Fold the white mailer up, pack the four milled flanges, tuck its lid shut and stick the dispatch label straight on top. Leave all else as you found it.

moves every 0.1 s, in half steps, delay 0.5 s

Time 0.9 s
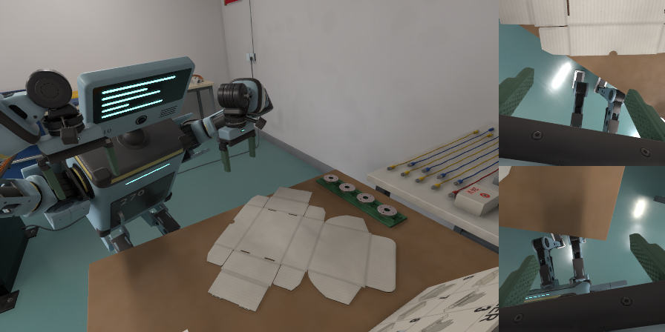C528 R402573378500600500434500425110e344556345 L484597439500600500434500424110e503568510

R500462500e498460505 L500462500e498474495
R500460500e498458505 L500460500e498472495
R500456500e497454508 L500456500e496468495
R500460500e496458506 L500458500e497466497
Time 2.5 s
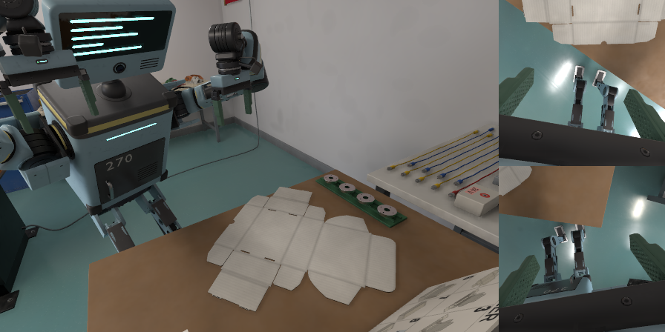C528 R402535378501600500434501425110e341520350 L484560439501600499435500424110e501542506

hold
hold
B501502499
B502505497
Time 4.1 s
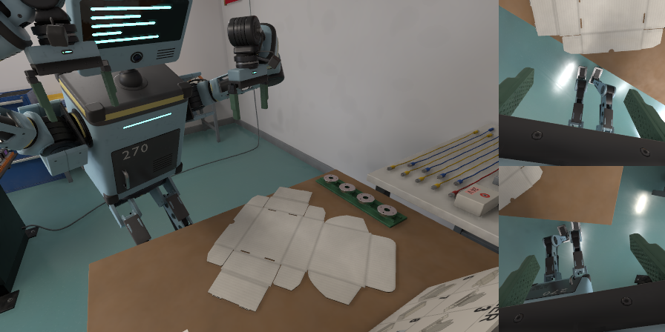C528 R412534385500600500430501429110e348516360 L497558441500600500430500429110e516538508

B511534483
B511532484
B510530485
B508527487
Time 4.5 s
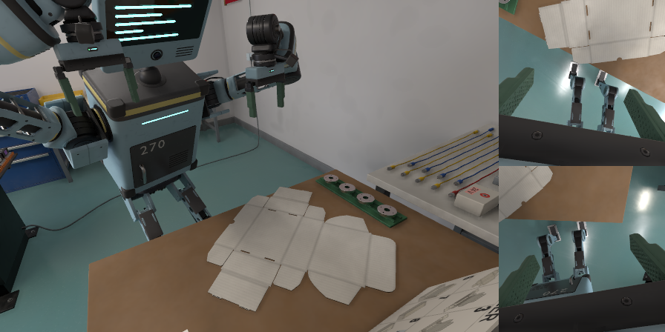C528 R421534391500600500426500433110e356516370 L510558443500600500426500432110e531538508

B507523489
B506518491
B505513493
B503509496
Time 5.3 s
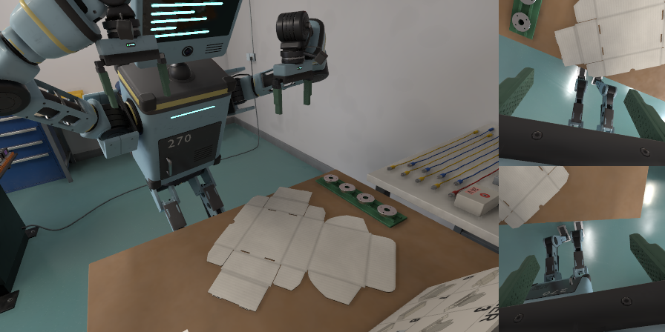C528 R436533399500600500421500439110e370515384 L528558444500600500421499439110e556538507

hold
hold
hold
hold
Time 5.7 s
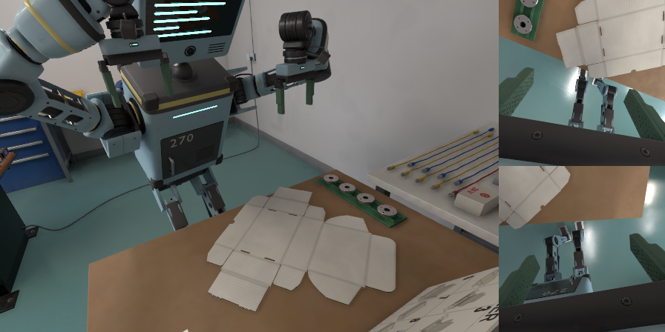C528 R437533400500600500421500439110e371515385 L529558444500600500421500439110e559538507

R513524494499498498460 L497518499499498498460e502496510
R527552488497496497460 L495540498497496497460e505498517
R538578483497494497460 L492558497497494497460e505494522
R548590479496494495460 L491568495497494497500e503490523
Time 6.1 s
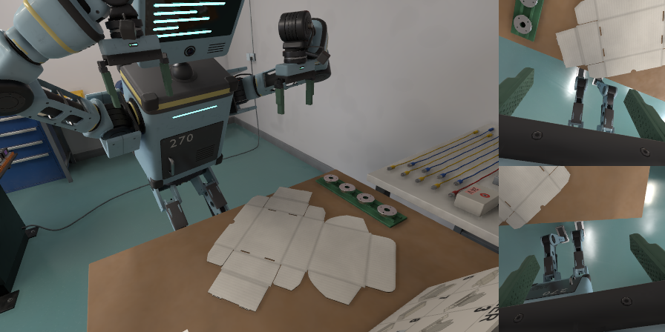C528 R437533400500600500421500439110e371515385 L529558444500600500421500439110e558538506

R551596477498494495461 L489572496496494495500e503496516
R549596478498494495500 L489572496496496495460e505512507
R549596478496494495500 L492574497497496497460e507524501
R551598477497494497500 L492574497497494497461
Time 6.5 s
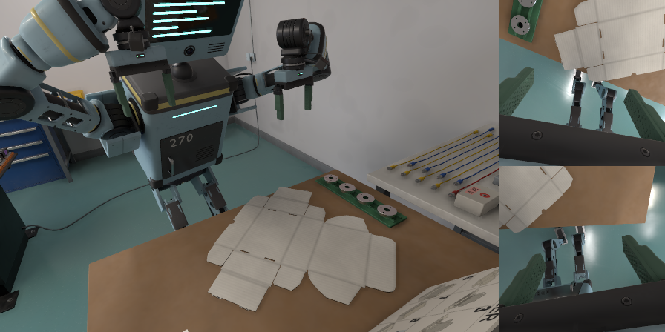C528 R441541398502600499422500438086e372518384 L528564443501600498422500438110e559537508

R552598479497494497500 L489572496497494497500
R552596479496496495500 L489574496497494497500
R551596477496496495500e530536489 L489574496496496495500
R551596477496494495500 L489574496496496495500
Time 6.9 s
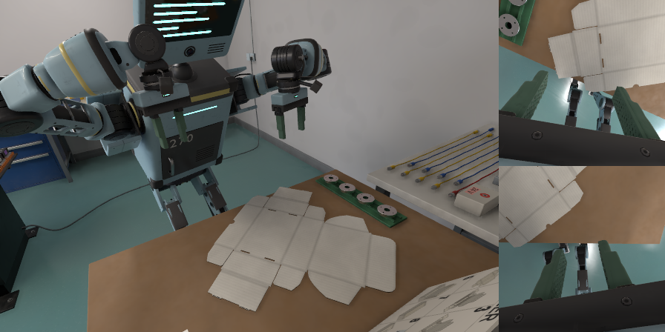C528 R451562393505600497425501434040e376526379 L526579443505600496425501434072e560537512

R549596478496494495500 L489572496497494497500
R549596478496494495500 L489572496497494497500
R551598477496494495500 L489574496496494495500
R551596477496496495500 L489574496496496495500
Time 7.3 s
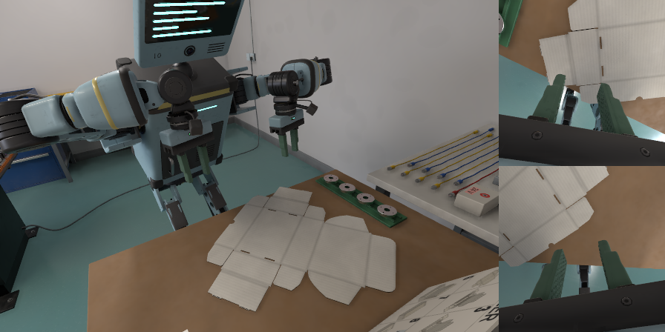C528 R462583389507600494427501431040e383535376 L524596442507600494428501431040e561544511

R551596477496496495500e545546502 L490574498497496497500
R551594477496494495500e546542506 L492572497495494498500
R544580481496494495500 L492560497495494498500
R533562485494496496500 L492548497496496495500
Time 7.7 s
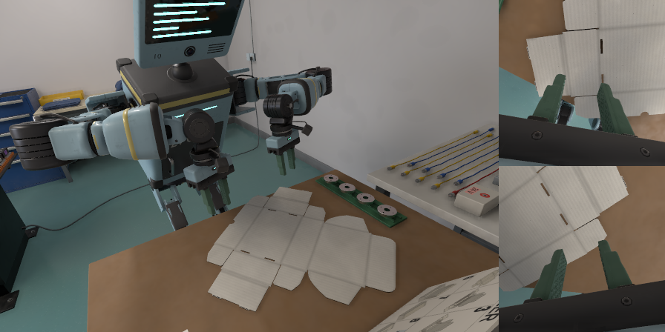C528 R473604384510599492431501428040e391544374 L522612441510599492430501428040e562552508

R524544489494496496500 L495536498496496495500
R518532492496496495500 L497524499497496497500
R511516495 L498512501497496499500
R504504498499498498500
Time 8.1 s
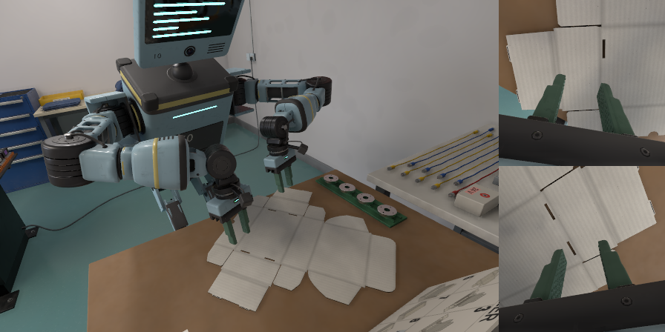C528 R484625380513599490434501425040e401555374 L520627440513599489434501425040e561561505

R500498500
hold
R499504498 L500504500
R500528496 L502528499
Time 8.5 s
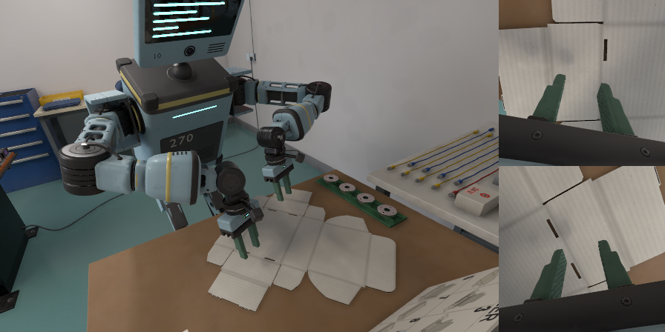C528 R489634378515598487436500423040e406561375 L519634440516598487436500423040e560565504

R500552496 L501552497
R499556498 L501554497
R497542499 L501540497500502500500
R486522504500508500500 L504520494500510500500
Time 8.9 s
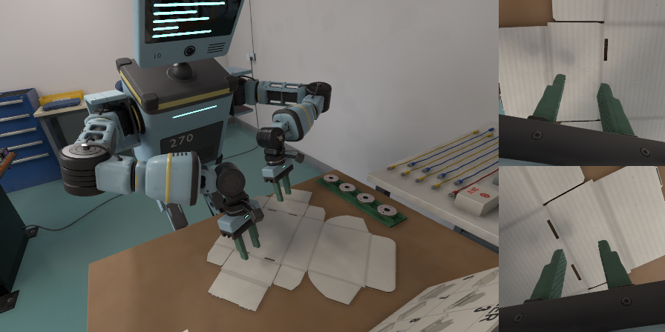C528 R489634378516598487437500423040e406561375 L518634440516598487436500423040e560566504

R473512508500518500500 L510516487500520500500e498498496
R450512520501532502500 L519516474500534500500e502490499
R435512531501544502500 L528516464500548500500
R431512542503550501500 L529516461500554500500
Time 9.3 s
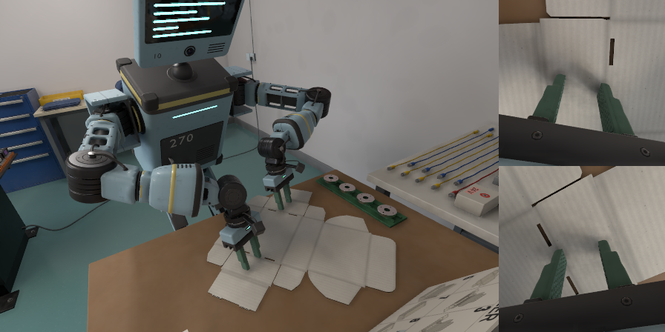C528 R489644377516598487437500423040e407566376 L519644439516598487436500423040e559571503

R435512546503548503500 L525516463502552499500
R451514542503538503500 L521516469501540497500
R465510531503526503500 L516512477499526498500
R486494513503508503500e497490499 L508496494499504498500
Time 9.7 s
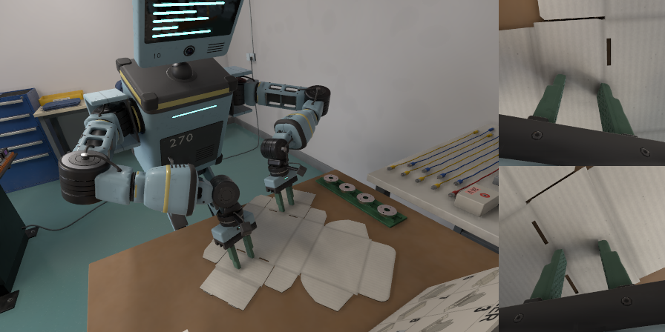C528 R482644380515597483424500435040e404566375 L520644436513598484423500437040e560570503

R505474491503494503540 L499478503499486498540
R528462459510486502500 L474464490505478502540
R541466436517482503500 L453466473512478508540e478480444
R548472422519480504500 L445472459516480511538
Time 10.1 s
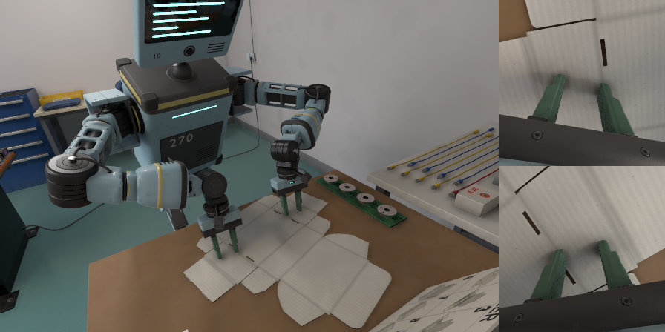C528 R470644388509597480408500461039e397567374 L524644429507598481406500465040e560568503

R549474423519478504500 L447474460517480508500
R540478438519478503500 L456478469517480508500
R529486457518480501500 L469484479515482509500
R514494478511488500500 L484492489509488505500
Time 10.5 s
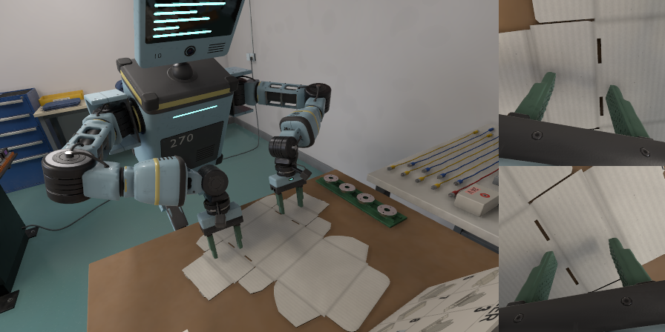C528 R473639383508599485410500456071e397564373 L521639428507599485410499457070e559566501

R506498493
L500500500500500500500
hold
R504506498500498500500 L500508500501500502500
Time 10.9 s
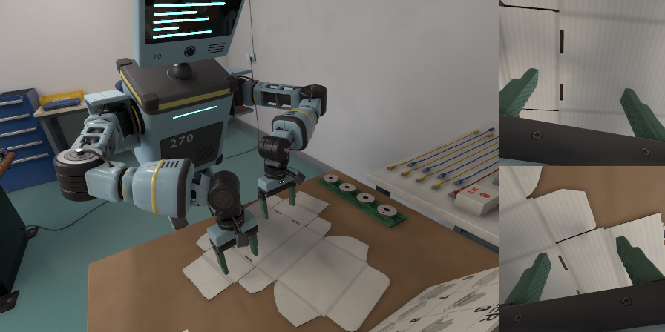C528 R483634368506600501418505443079e404563375 L511634420502600498417500444100e552564487

R520538487500490500500 L498544495510490507500
R535570480500482500500 L497576488516482512500
R528564485 L500574489513486510500e479542483
R513536494498496501500 L500550496e488522492
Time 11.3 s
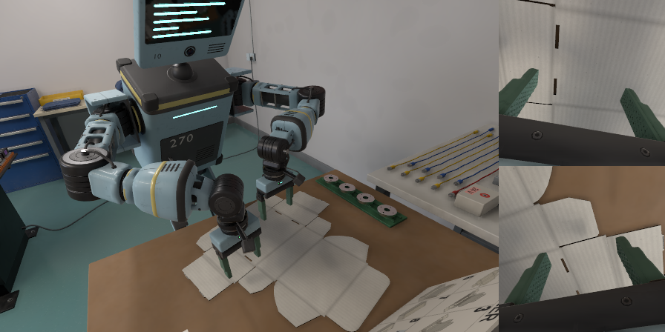C528 R484633367506600504420507440079e406564375 L510633419500600500419500441100e550564484

R512512508 L502534504
R520506515
R520504515 L502534504
R512500508
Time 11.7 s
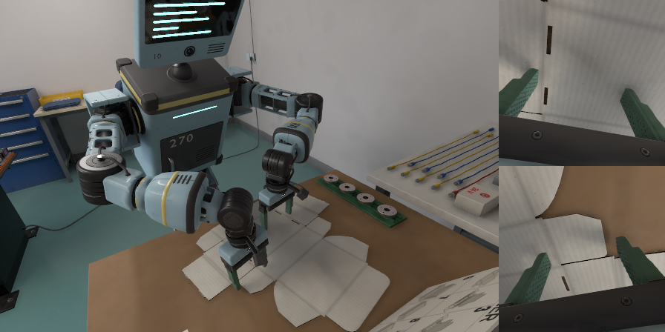C528 R488641364506600505425508435079e412569378 L509642418495600507424500435100e547570481

R510496507
R510494507
R509492505
R509492505
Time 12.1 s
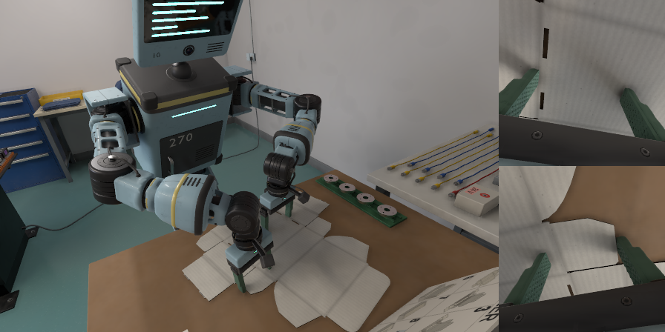C528 R491645365505600504426506433081e416571380 L509644417494600507425500434099e546571481

R509490505
R509486505
R511484506
R512482508
